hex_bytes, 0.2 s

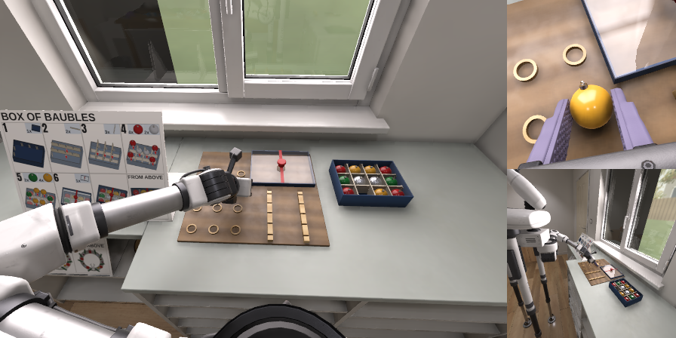R -44 525 450, 18 74 65, 98 -9 -17, 39. Base. Head 16 45. Camera 560, 0 71 71, 100 0 0

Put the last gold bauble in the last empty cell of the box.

8008008008008008008CE800800800800800
